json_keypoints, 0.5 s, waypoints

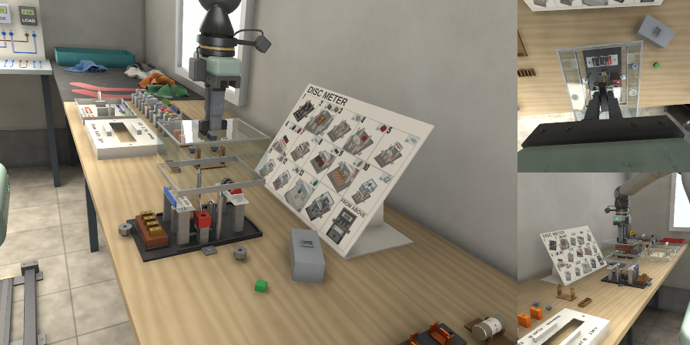R 505 -208 229, 1 0 -100, 0 -100 0, 13. Base. Camera 229 -834 414, 49 79 -38, 87 -49 10
{"arm": {"points": [503.9, -207.9, 349.0, 504.9, -190.8, 229.1, 504.8, -224.3, 229.0]}, "base": [0.0, 0.0, 0.000]}

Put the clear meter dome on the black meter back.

{"arm": {"points": [504.1, -206.8, 296.4, 505.0, -192.9, 176.5, 504.9, -219.9, 176.4]}, "base": [0.0, -0.2, 0.000]}
